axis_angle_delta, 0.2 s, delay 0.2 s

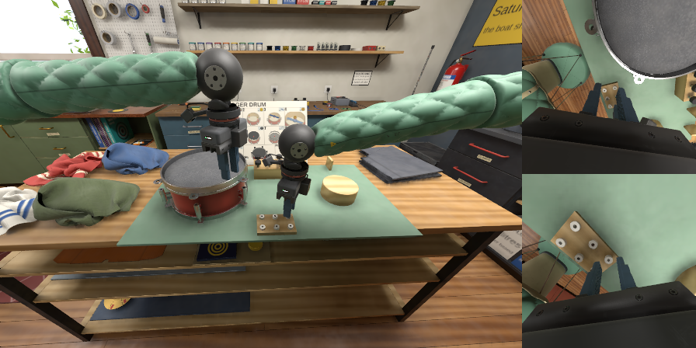R 536 -75 55, 0 0 -100, 90 -43 0, 28. L 526 85 191, 0 0 -100, 90 -43 0, 28. Base. Head 1 32. Camera 151 2 422, 84 1 -54, 2 -100 0

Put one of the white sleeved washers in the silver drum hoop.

right position: -0.1 -0.1 -0.1
left position: 0.0 -0.1 -0.1
base: 0.0 0.0 0.0
head: 0.2 0.0
